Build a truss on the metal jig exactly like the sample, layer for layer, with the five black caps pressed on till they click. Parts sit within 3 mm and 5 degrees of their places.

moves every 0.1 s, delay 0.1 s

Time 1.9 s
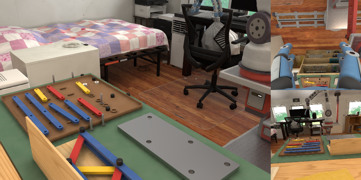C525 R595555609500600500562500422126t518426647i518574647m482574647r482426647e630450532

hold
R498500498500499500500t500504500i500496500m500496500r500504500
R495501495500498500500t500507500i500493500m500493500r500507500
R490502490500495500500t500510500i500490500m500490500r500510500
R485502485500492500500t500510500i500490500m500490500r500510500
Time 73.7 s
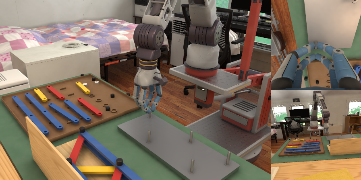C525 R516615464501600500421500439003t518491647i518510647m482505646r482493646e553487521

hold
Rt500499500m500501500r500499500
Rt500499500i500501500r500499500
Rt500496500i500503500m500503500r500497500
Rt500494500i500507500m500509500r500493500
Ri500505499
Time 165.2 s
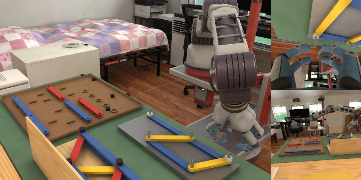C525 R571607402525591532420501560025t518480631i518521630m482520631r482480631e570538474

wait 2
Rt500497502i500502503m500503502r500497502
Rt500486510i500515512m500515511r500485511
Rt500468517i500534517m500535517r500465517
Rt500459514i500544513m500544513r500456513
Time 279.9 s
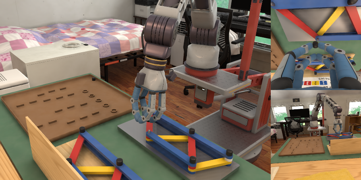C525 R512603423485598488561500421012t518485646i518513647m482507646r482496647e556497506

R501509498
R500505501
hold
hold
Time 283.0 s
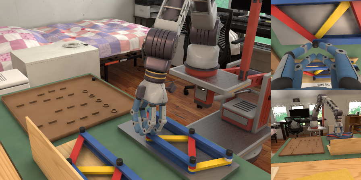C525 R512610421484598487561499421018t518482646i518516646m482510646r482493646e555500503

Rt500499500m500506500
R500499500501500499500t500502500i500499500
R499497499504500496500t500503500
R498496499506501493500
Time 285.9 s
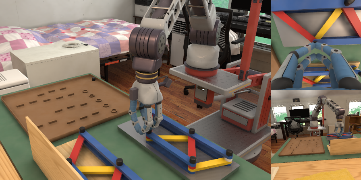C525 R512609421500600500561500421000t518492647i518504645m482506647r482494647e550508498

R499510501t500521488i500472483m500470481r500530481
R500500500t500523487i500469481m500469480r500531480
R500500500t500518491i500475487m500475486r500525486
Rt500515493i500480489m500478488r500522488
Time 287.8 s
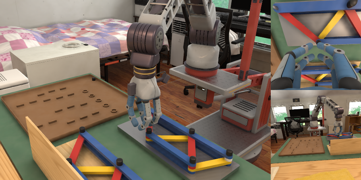C525 R511606425500600500561500421016t518483646i518514646m482515646r482485646e550506500

R484498534499500501500i500506500m500505500
R481499540499500501500t500499500i500501500r500499500
R479499546499500502500
R477499549499500502500t500501500i500499500
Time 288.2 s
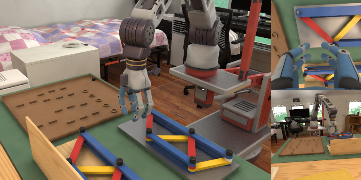C525 R504606439498600498561499421030t518477647i518523647m482523646r482477647e548498509

R476499550499500502500
R476500550499500502500r500501500
R477500550499500502500t500501500m500499501
R477500550499500502500
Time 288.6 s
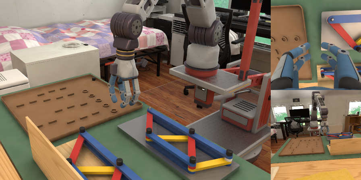C525 R494606460495600496561499421028t518478647i518522647m482523646r482478647e546490522

R476500550m500499500
R476500550499500502500
R476500550
R477500550499500502500
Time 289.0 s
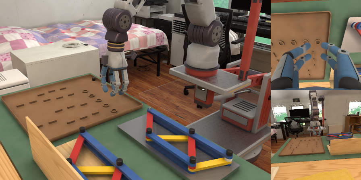C525 R484606482492599493561499421028t518479647i518522647m482521647r482478647e544485533

R477500549499500502500
R477499550499500502500
R476500550499500502500
R476501550499500502500
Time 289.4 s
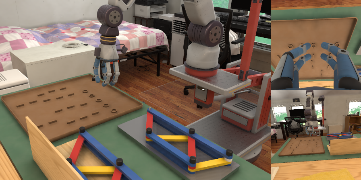C525 R474606503490599491561499421028t518479647i518522647m482521646r482478647e541482544

R476501550499500502500
R477501550499500502500
R477501550
R477503549499500502500
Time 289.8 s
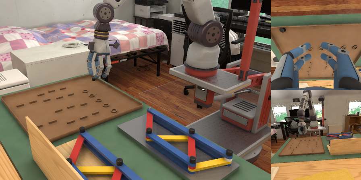C525 R465606524488599489561499421028t518479647i518522647m482521646r482478647e538481554

R477505548499500502500
R480507543499500502500
R483510536
R487513527500500501500
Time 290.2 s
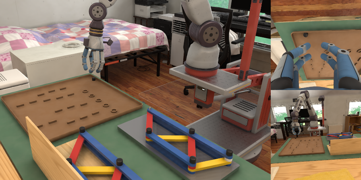C525 R456608543485598487562499421028t518479647i518522647m482521646r482478647e533482563

R492516517
R496516509500500501500
R499513503
R500507501
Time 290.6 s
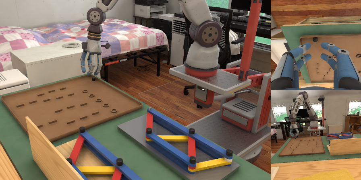C525 R453615549484598487562499421028t518479647i518522647m482521646r482478647e527486566

hold
hold
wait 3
R500504499
R499509499
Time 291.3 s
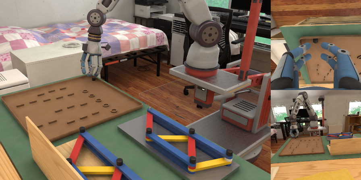C525 R453616549484598487562499421028t518479647i518522647m482521646r482478647e527486566

R499512500
R500512500
R501511500
R500508500
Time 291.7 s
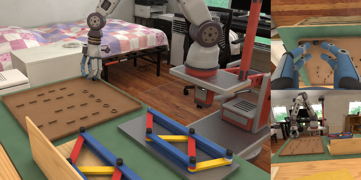C525 R452620549484598487562499421028t518479647i518522647m482521646r482478647e524488566

hold
hold
R500500500
hold
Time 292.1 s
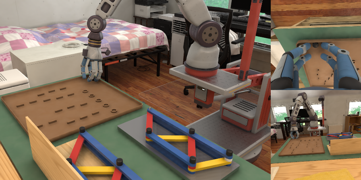C525 R452622549484598487562499421028t518479647i518522647m482521646r482478647e523489566

Rt500502500i500497500m500499500r500502500
Rt500505500i500494500m500495500r500505500
Rt500505500r500505500
Rt500505500i500494500m500495500r500505500
Rt500505500i500494500m500495500r500505500
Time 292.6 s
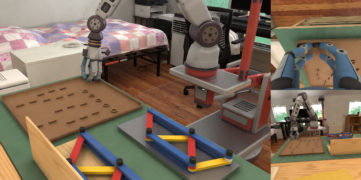C525 R452622549484598487562499421018t518483647i518517647m482517646r482482647e523489566

Rt500505500i500494500m500495500r500505500
Rt500501500i500499499m500495500r500505500
Rt500500499m500495500r500505500
Rm500495500r500505500
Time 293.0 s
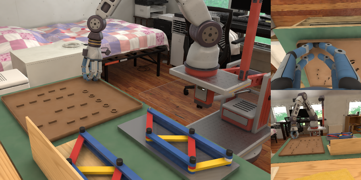C525 R452622549484598487562499421014t518485647i518516647m482512647r482488647e523489566

Rm500495500r500505500
Rm500495500r500506500
Rt500502499i500497499m500498499r500502499
Rt500505498i500493498m500495497r500505497
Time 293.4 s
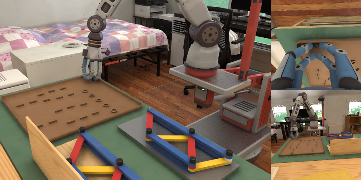C525 R452622549484598487562499421015t518485647i518516647m482507647r482493647e523489566

Rt500504499i500494498m500496498r500504497
hold
hold
R500496500i500494498m500496498
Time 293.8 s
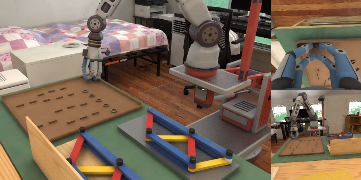C525 R452622549484598487562499421013t518486647i518515646m482507646r482494646e523489566

R500491500t500505498r500505498
R500483500i500493498m500495498
R501477498
R504471494
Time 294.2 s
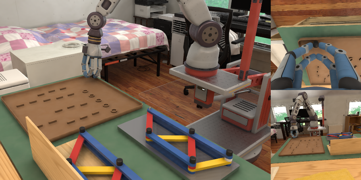C525 R453617549484598487562499421013t518486646i518515647m482506646r482494646e525487566

R508467488m500495498r500506498
R514467479i500492497
R520471471t500505498m500494497
R525478463r500506497
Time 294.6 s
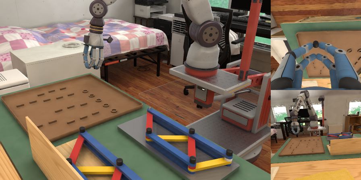C525 R457604542484598487562500421013t518486646i518515647m482506646r482494646e535481565

R529484459
R530490457t500506498i500491497r500507497
R530494456m500493497
R530497455
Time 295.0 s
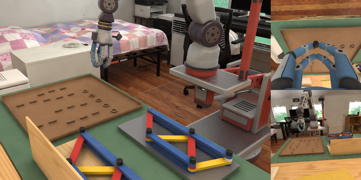C525 R469598525484598487562500421012t518486646i518514646m482506646r482494646e546476559

R531499456
R531500456r500508497
R531500456
R531500456t500507497i500490496m500492496r500508496
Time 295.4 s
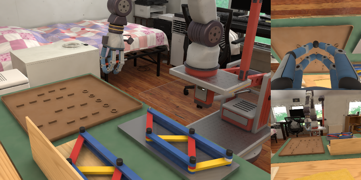C525 R483597504484598487562500421012t518486646i518514646m482506646r482494646e553475551

R531500456i500489496
R531500455m500491496r500509496
R531501455i500488496
R531502456
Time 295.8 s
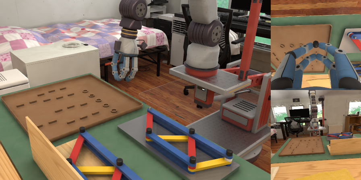C525 R495597488484598487561500421012t518486646i518514646m482506645r482494646e556475546

R530502456t500508497i500488495m500490496r500510495
R529504458
R528506460
R525508466
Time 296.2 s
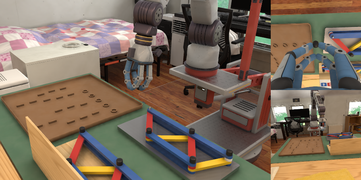C525 R507599470484598488561500421012t518486646i518514646m482506646r482494646e560477537

R519510472
R513513481
R507516489
R503513496
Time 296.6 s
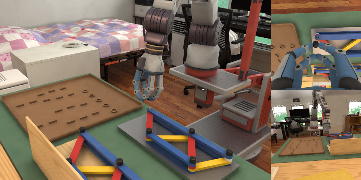C525 R514603459484598487561500421012t518486646i518514646m482506646r482494646e561480529

R501510499
hold
R500502500
R500500500500501500500
